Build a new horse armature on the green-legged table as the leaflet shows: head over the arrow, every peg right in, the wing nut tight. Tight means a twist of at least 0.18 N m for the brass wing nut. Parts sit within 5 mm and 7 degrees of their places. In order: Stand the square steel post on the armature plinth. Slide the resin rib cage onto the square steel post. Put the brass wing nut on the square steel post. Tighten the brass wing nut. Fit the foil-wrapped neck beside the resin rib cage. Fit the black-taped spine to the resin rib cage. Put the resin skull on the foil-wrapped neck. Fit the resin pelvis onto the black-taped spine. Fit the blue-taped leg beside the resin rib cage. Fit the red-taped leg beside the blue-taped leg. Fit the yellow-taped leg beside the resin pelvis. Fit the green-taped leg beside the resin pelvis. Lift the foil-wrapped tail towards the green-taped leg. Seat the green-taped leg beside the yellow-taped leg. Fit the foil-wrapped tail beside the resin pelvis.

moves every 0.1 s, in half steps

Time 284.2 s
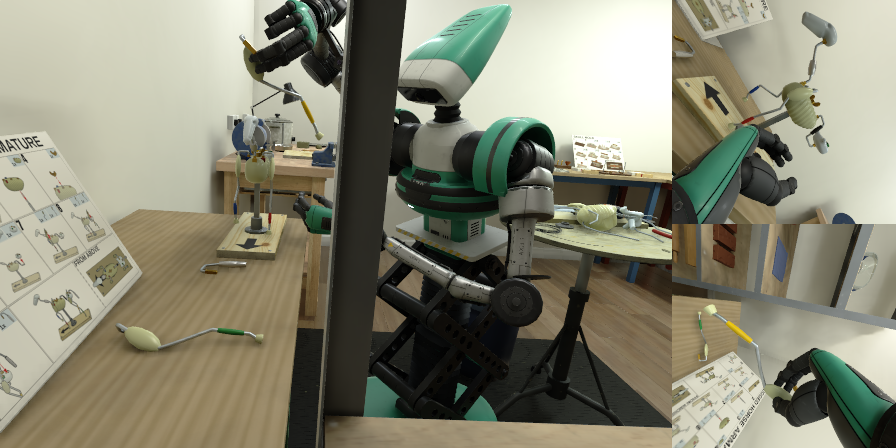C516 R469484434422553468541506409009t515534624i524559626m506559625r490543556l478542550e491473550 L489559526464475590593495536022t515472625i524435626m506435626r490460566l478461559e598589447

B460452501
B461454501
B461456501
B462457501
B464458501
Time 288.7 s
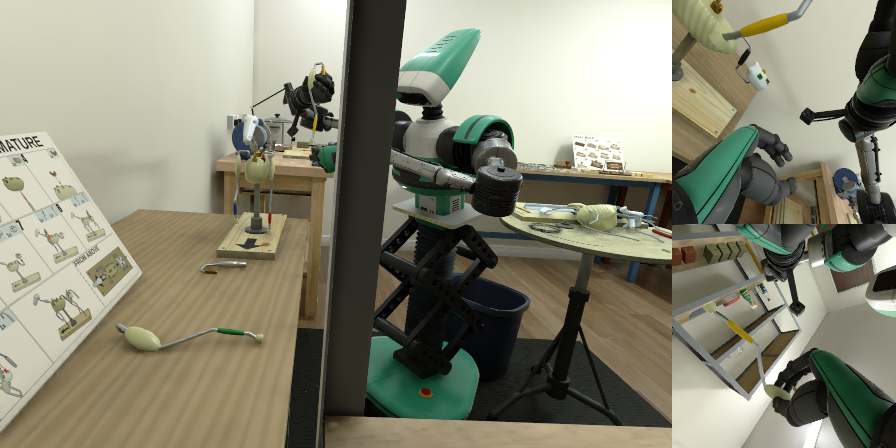C516 R484484538481459411597507476008t515535624i524558625m506558625r490543556l478542550e482512670 L494531574475500597592467523022t515472625i524435626m506435626r490460566l478461559e592540480

R436496485490486528500 L489448421498506491500e531424480
R436492482491488526500t501511497i499494498m500497499 L491450414499506493500e532476490
R444490483493490522500t501509497m500498499 L491452409502506493500
R460490488493494517500i499495498 L491452406503506495500
R478496493495496510500 L491454406503506495500
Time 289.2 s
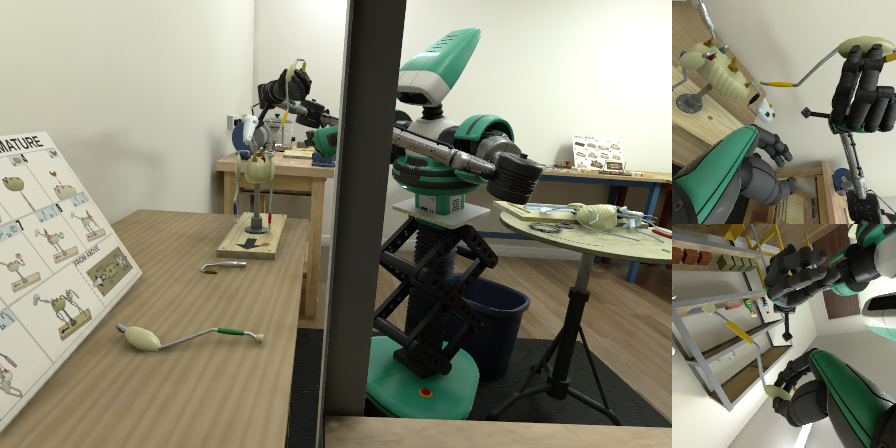C516 R471481535497451413596524483009t515534624i524558625m506558625r490543556l478542550e479509659 L491519551479501598590462520022t515472625i524435626m506435626r490460566l478461559e600532477

R490498498 L490452407502506496500
L490450407502506496500
L488452406502506496500
L487456410503504497500
L480460418504504499500
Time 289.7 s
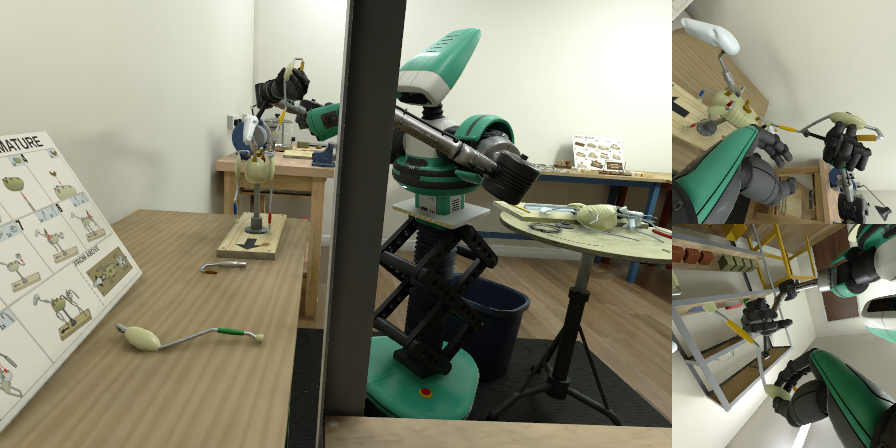C516 R471481535498451413595525484009t515534624i524558625m506558625r490543556l478542550e479509658 L488507528483500599590458515022t515472625i524435626m506435626r490460566l478461559e598532478

L471470437508504503500e463494506
L457478458513502512500e458504510
L447490480519500518500
L445498496520498522500
L453504502517498519500
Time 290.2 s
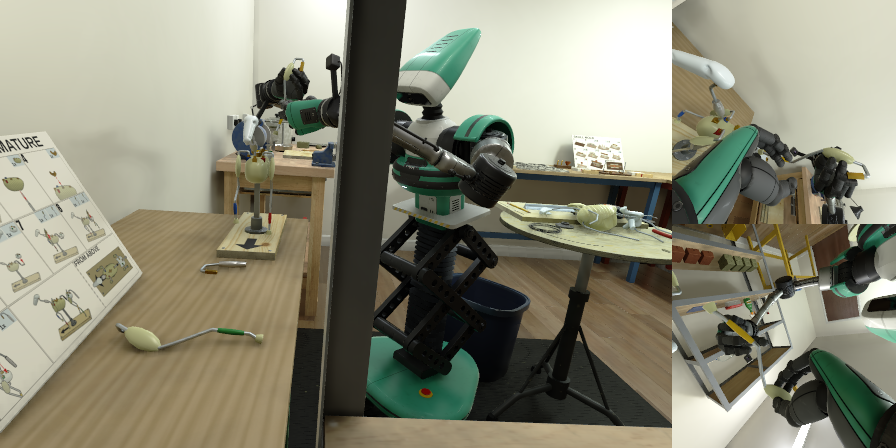C516 R471481535498451413595525484009t515534624i524558625m506558625r490543556l478542550e479509658 L476502520485485598595469509022t515472625i524435626m506435626r490460566l478461559e587535481

L466504504512498513500
L481502503507498507500
hold
L500502500
hold
hold
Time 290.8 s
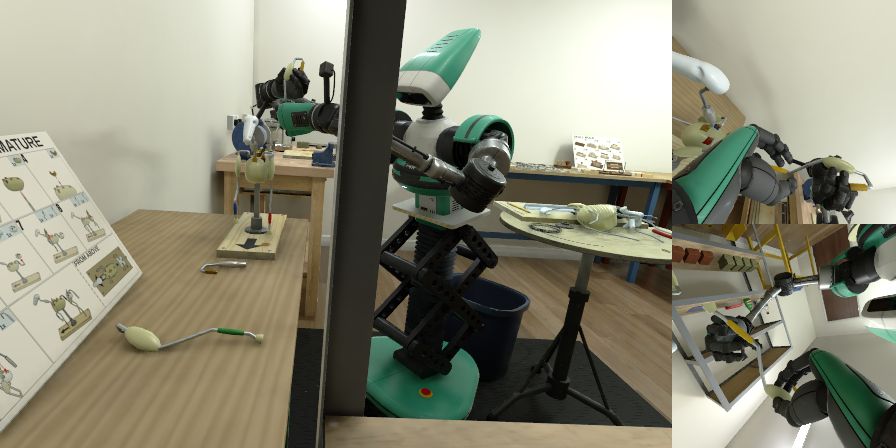C516 R471481535498451413595525484009t515534624i524558625m506558625r490543556l478542550e479509658 L472502520485480597596473509022t515472625i524435626m506435626r490460566l478461559e582538483

hold
hold
R501502501 L501502501
R501504501
R501504501
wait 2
L500502506500496503500
L498500513501490507500
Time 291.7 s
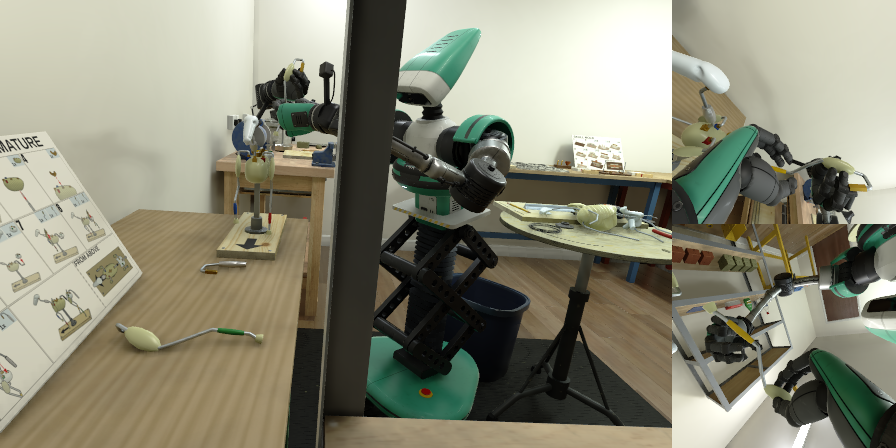C516 R471481535498451413595525484009t515534624i524558625m506558625r490543556l478542550e479509658 L472502521485480597596473510022t515472625i524435626m506435626r490460566l478461559e583538483

L495500521499482511500
L493498525499478514500t500497500i500503500m501503500
L491498529499478514500t500494499m500503499
L493496528498480513500t500497500
L494496527500488508500
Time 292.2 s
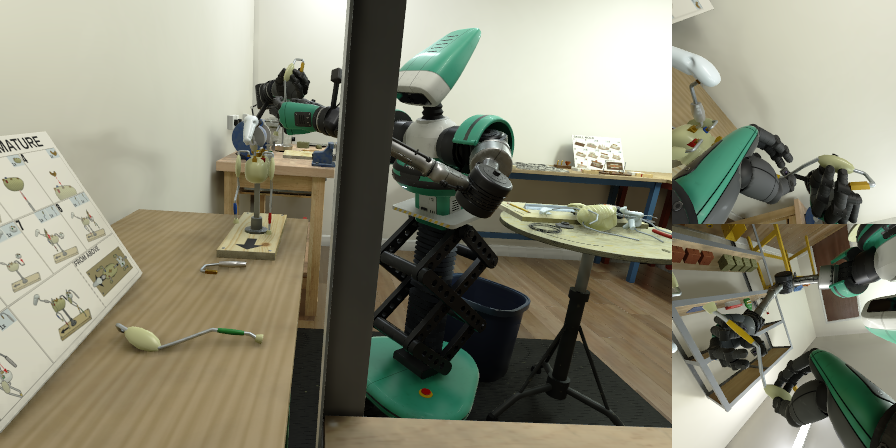C516 R471481535498451413595525484009t515534624i524558625m506558625r490543556l478542550e479509658 L470501527471479593595484526015t515468624i524438626m506438625r490460566l478461559e586541482

L494498524500494503500
L493498519
L495500512
L498500507
hold
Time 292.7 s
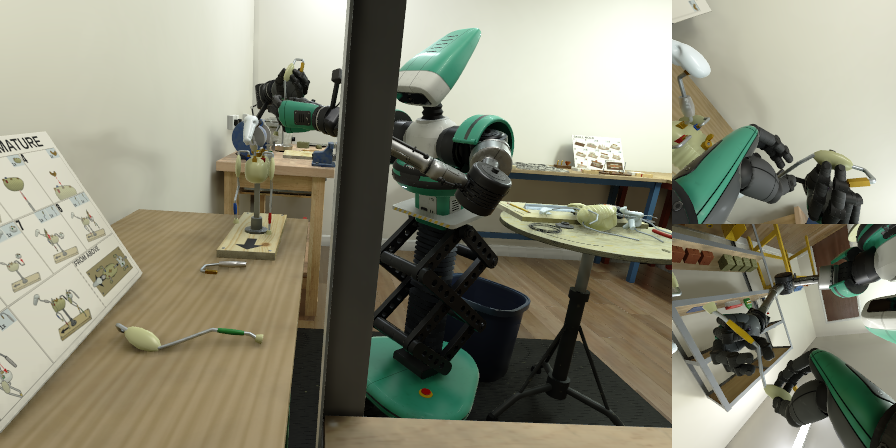C516 R471481535498451413595525484009t515534624i524558625m506558625r490543556l478542550e479509658 L469500531469478592595485529016t515468625i524438626m506438625r490460566l478461559e585540482

hold
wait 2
Lt500496500i500503500m501502500
Lt500494500i500506500m501504500
Lt500494500
Lt500494499i500506499m500505500
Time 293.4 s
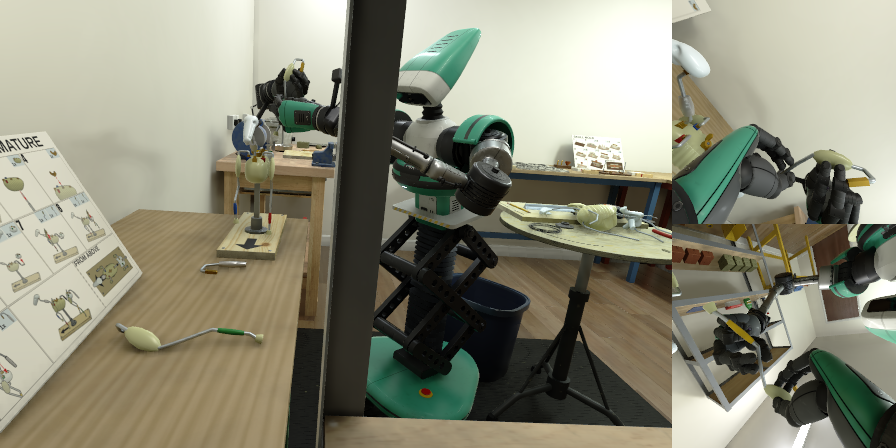C516 R471481535498451413595525484009t515534624i524558625m506558625r490543556l478542550e479509658 L469500531469478592595485529006t515463625i524443626m507442625r490460566l478461559e585540482

Lt500494499i500506499m500505500
Lt500499500i500504500m500505500
Li500501500m499500500
Lt501494498i499502499m499501499r500500499
Lt501488496i499504498m499503498r500500497l501499498
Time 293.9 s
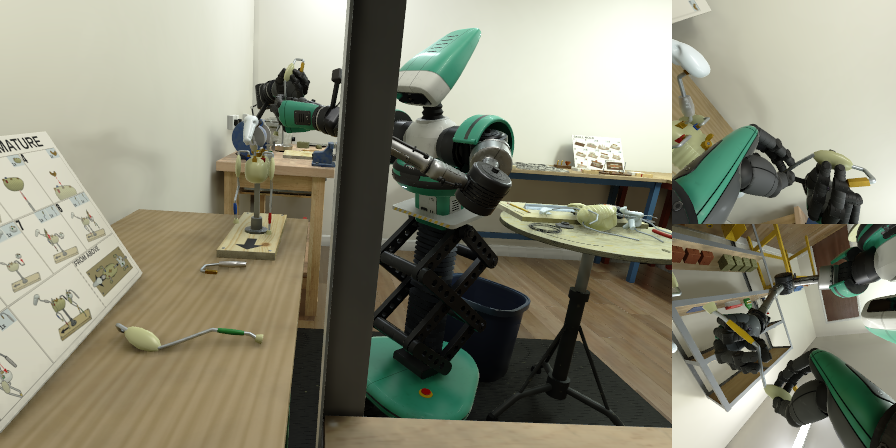C516 R471481535498451413595525484009t515534624i524558625m506558625r490543556l478542550e479509658 L469500531469478592595485529003t515462625i524445626m506444625r490460566l478461559e585540482

Lt502485494i498506497m500506497
Lt501487495r500500497l501499497
Li498507497r500500497l501500498
Ll500500498
Lr500500497l500500498
hold
Li499507498r500499497l500499498
Rt501505499i500498500m500498500
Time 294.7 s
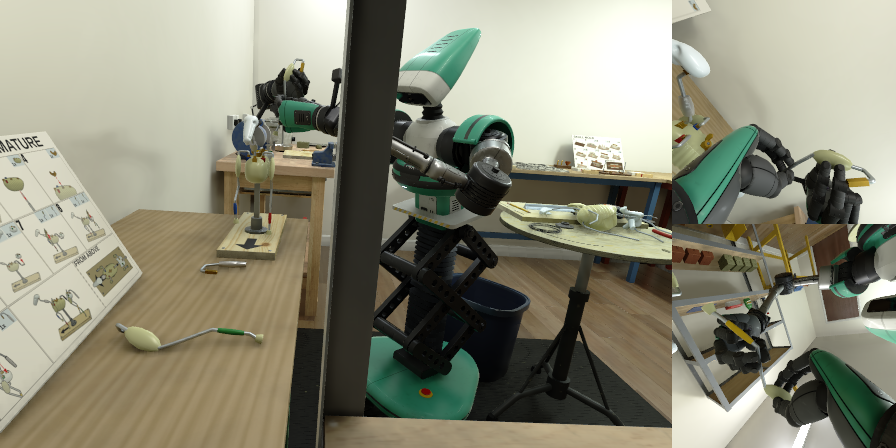C516 R471481535498451413595525484009t515534624i524558625m506558625r490543556l478542550e479509658 L469500531469478592595485529001t515461624i523445625m507445625r490460560l479460554e585539482

Rt501500500i500499500m500499500 Lr500499497l500499498
Rt500499500i500501500m500501500
Rt500498500i500502500m500502500 Lr500499498l500499498
Rt500498500i500503500m500503500
Rt500498500m500503500
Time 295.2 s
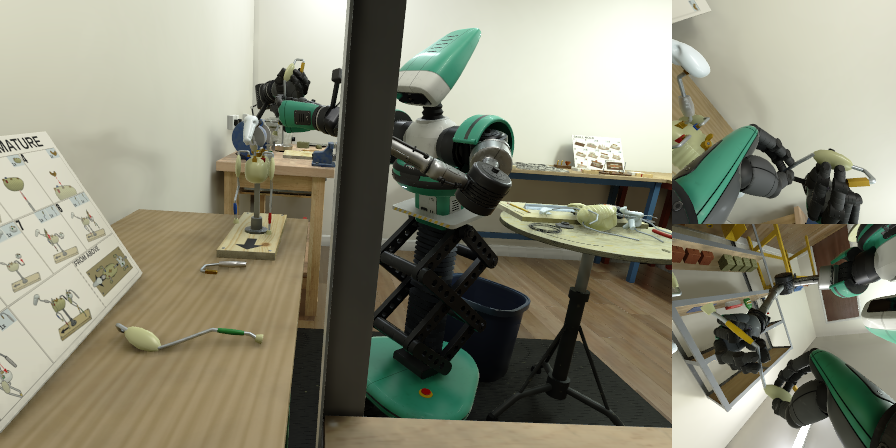C516 R471481535498451413595525484013t515532624i524560625m506560625r490543556l478542550e479509658 L469500531469478592595485529001t515461624i524445626m507445625r490458556l478458551e585539482

Rt500499500 Lr500498499
hold
Rm500501500
hold
hold
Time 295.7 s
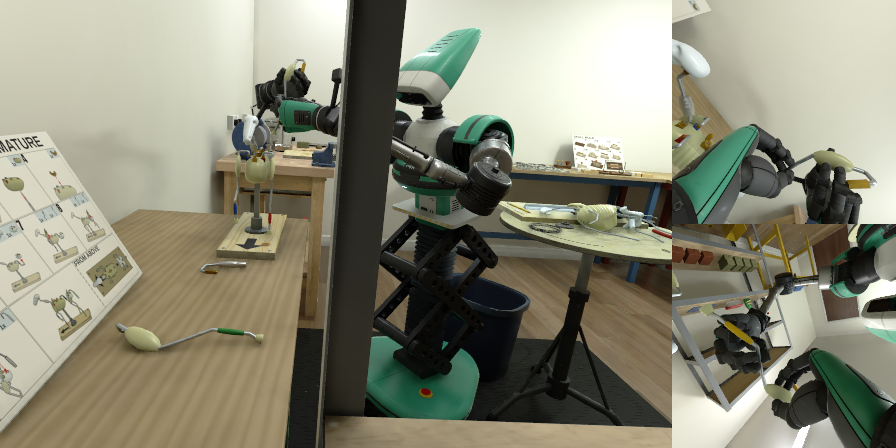C516 R471481535498451413595525484016t515531624i524562625m506562625r490543556l478542550e479509658 L469500531469478592595485529001t515461624i524445626m507445625r490457556l478458551e585540482

hold
R500502503
R500504506
R499508514m499501500
R500516527 L503502500
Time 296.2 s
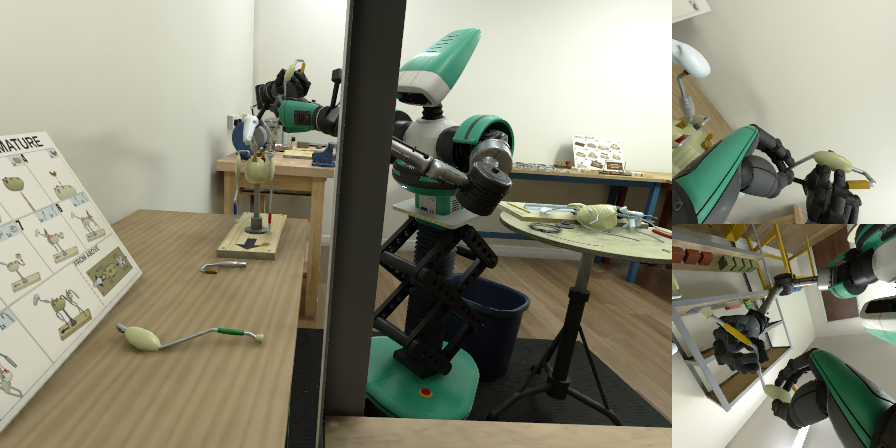C516 R471482537498451413595525484016t515531624i524562626m506563625r490543556l478542550e479510659 L469500531469478592595485529001t515461624i524445626m507445625r490457556l478458551e585540482

R498524542m500500499 L510508502501502499500
R497530556501502501500m500499500 L522520507502504496500
R492536572504504504500i500501500m501500500r500498504l501498502 L539534514503508492500
R487538581507504507500t500499500r500499503l500498505 L559548517503512489500e552510489
R482538588509504510500i500502500r500498507l500499504 L572560521504516486500
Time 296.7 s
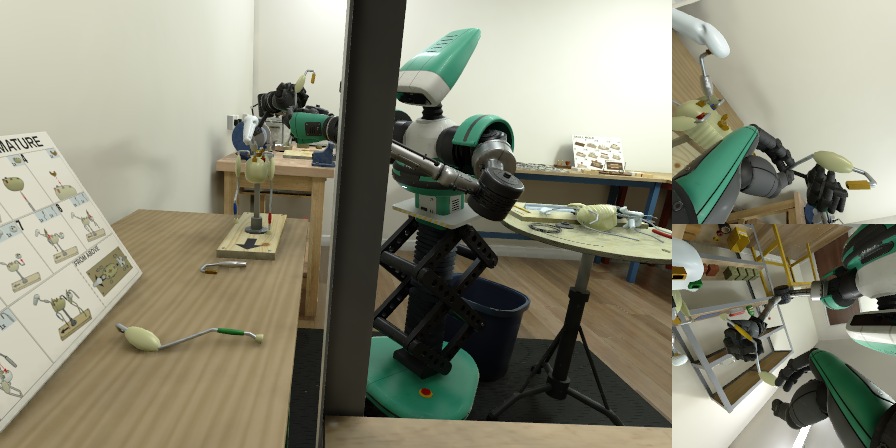C516 R468490553497453412594529481017t515531624i524562625m507563625r490541559l478540554e483514673 L478508533473478594595478523001t515461624i524445626m507445625r490457556l478458551e592542481

R482536591511504512500r500499504l500499506 L579566523504518483500
R481536590511506512500 L584570524505520482500
R480534582509506510500r500500502l501499504 L584572524505520482500
R482526567508504509500r500500502 L575570527504518483500
R489520548507502505500r500500502 L562568530502514485500
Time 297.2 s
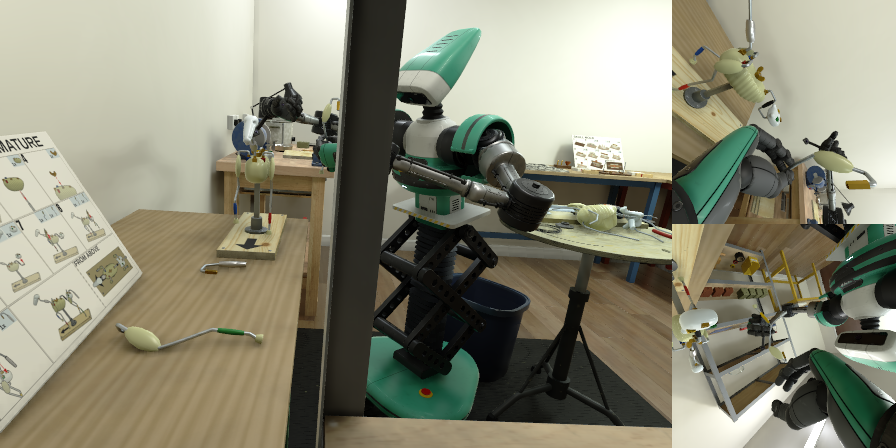C516 R464498573497460408590539480018t515530624i524564625m507563625r490540564l479539559e492518688 L498525540483477596593463508001t515461624i524445626m507445625r490457556l478458551e610546480

R494512527r500500502 L533562537501508489500
R498506510501500501500r500500502 L500558545496500493500e497500500
L467552556492492497500
L443548562489486499500
L437540559490484501500
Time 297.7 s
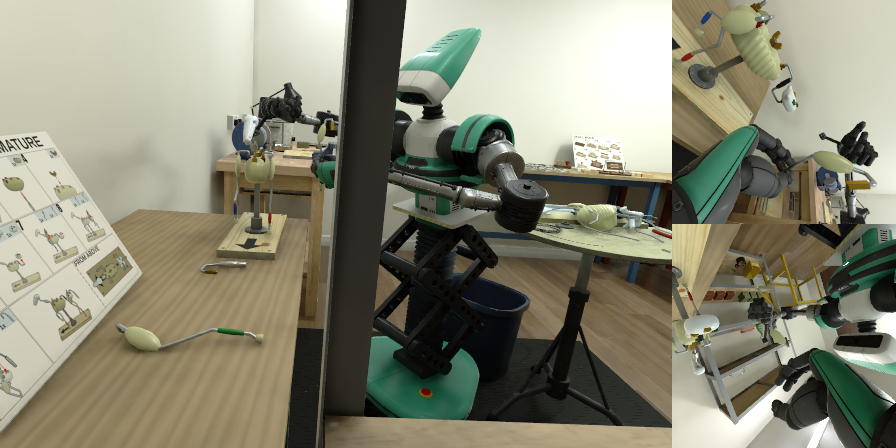C516 R463499575497461408590540480018t515530624i524564625m507563625r490540566l479539559e494519690 L493538553478483596590460513001t515461624i524445626m507445625r490457556l478458551e607547480

L448530547490486501500
L461522535492488500500
L464520529493488501500t500488496
L466518533e439394495
L468518534496494501500e429362502
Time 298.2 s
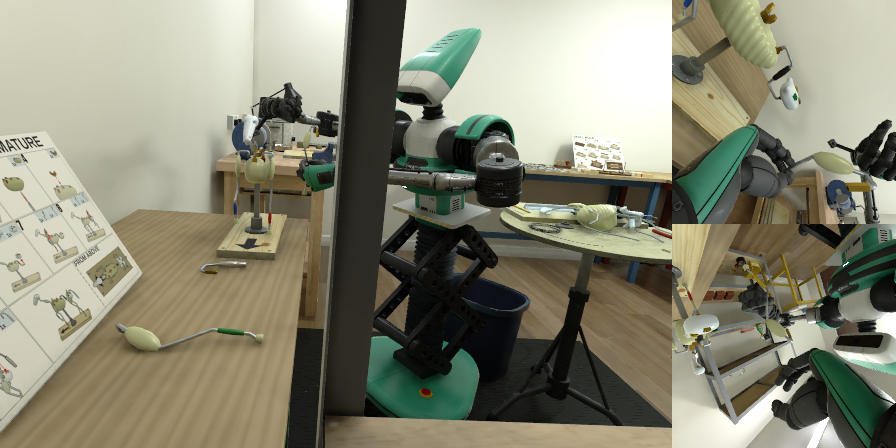C516 R463499575497461408590540480018t515530624i524564625m507563625r490540566l479539559e494519690 L484543562471487595590462522001t514461624i524445625m507445625r490457556l478458551e592535479

L468522524494490500500e433368515
L471520521493492501500
L469520522493490498500
L466524531493490498500
L448532544492486500500
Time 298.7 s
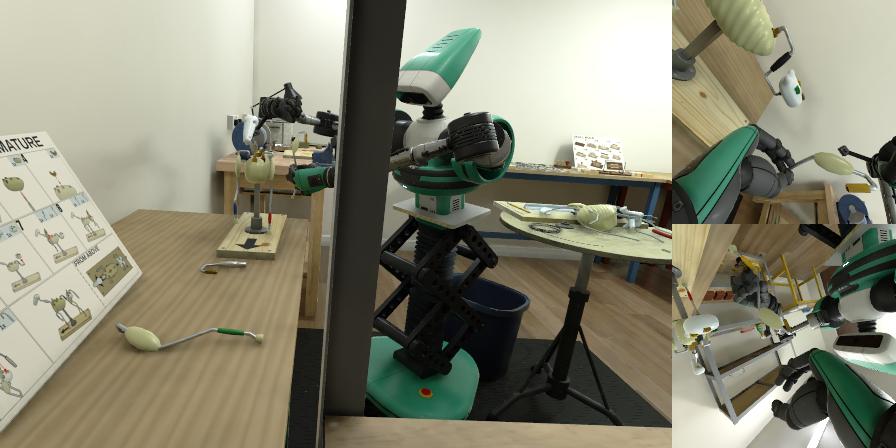C516 R463499575497461408590540480018t515530624i524564625m507563625r490540566l479539559e494519690 L474549569463493592587464532001t514461624i524446625m507445625r490457556l478458551e576512485

L434536546491480502500
L429530531496476504500
L433520506501474507500
L436510479509470510500e458518535
L439502458515468514500e472532520
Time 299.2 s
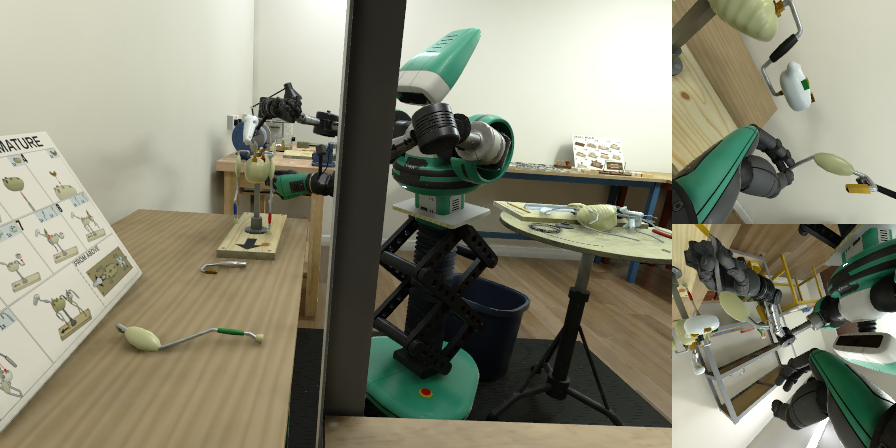C516 R463499575497461408590540480018t515530624i524564625m507563625r490540566l479539559e494519690 L456554571444489582580469551001t514461624i524446625m507445625r490457556l478458551e559510499

L439498450519468515500e480552510
L442498447519470515500e487564504
L449498446516472512500e491556505
L463498447512478511500t502488496i499507497m499506497e499550499
L479498449509484508500e510538491
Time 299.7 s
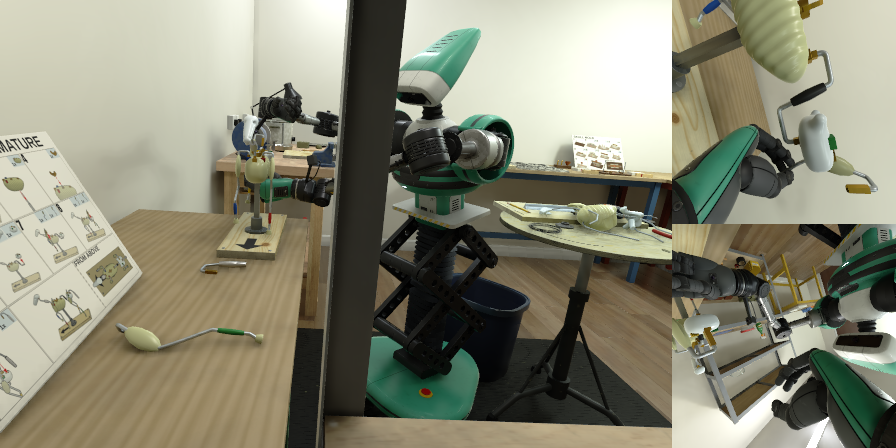C516 R463499576497461408590540480018t515530624i524564625m507563625r490540566l479539559e494519690 L443552558430473565571470564001t514461624i524446625m506445625r490457556l478458551e556523501

L493504450
L503500452
L510504454500498500500
L511502458
L509502465
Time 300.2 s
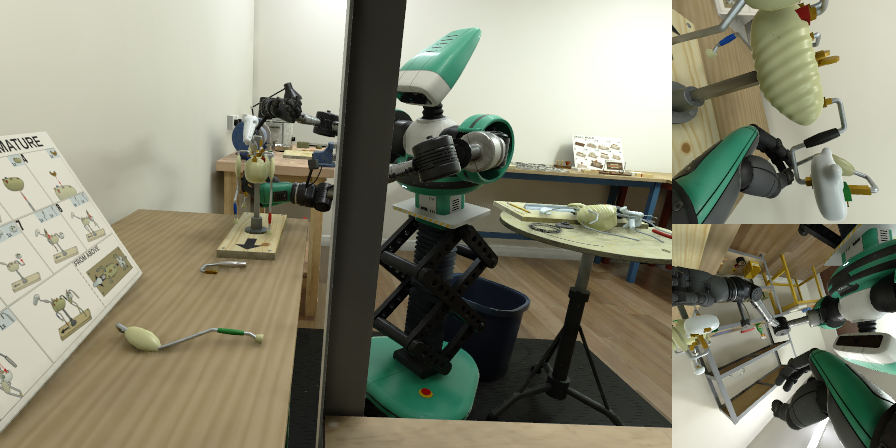C516 R463499575497461408590540480018t515530624i524564625m507563625r490540566l479539559e494519690 L444552546428471563569470566001t514461624i524446625m506445625r490457556l478458551e561526496

L506502476
L504502486
L502500493
hold
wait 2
L500502500501500499500
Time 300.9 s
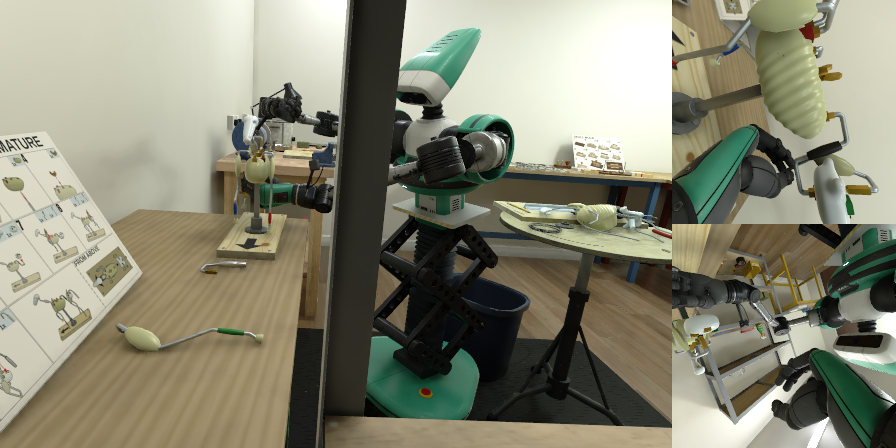C516 R463499575497461408590540480018t515530624i524564625m507563625r490540566l479539559e494519690 L445552543428471563569470565001t514461624i524446625m506445625r490457556l478458551e563527494

L501500499502500496500
L502500496503498492500
L503500495503496492500
L504500496503498492500
L502500496502498493500
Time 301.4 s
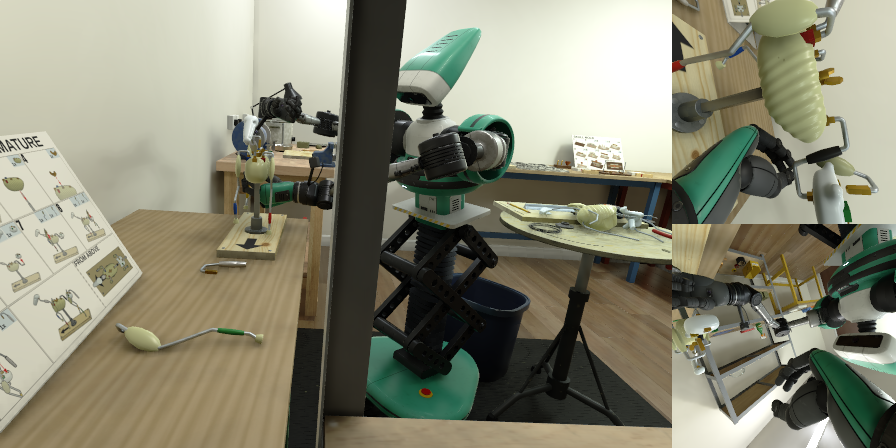C516 R463499575497461408590540480018t515530624i524564625m507563625r490540566l479539559e494519690 L445552542425474561566464566001t514461624i524446625m506445625r490457556l478458551e564524493

hold
hold
hold
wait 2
L500506500e499492501
L500510500
